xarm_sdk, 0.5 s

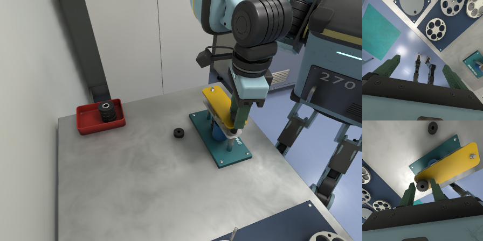R 468 -190 134, 0 0 -100, -75 -66 0, 39. L 483 130 216, 0 0 -100, 0 -100 0, 110. Base. Camera 837 -53 491, -55 -44 -71, -63 77 1
right.set_servo_cartesian([468.4, -190.1, 134.0, -179.8, -0.1, -49.0])
right.set_gripper_position(299)
left.set_servo_cartesian([482.7, 130.2, 215.9, -180.0, 0.0, 0.1])
left.set_gripper_position(850)
base.move(0.0, 0.0, 0.0)

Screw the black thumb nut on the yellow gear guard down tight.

right.set_servo_cartesian([468.4, -189.7, 133.1, -179.9, -0.1, 18.0])
left.set_servo_cartesian([482.7, 130.1, 216.2, -180.0, 0.0, 0.0])
base.move(0.1, 0.1, 0.0)
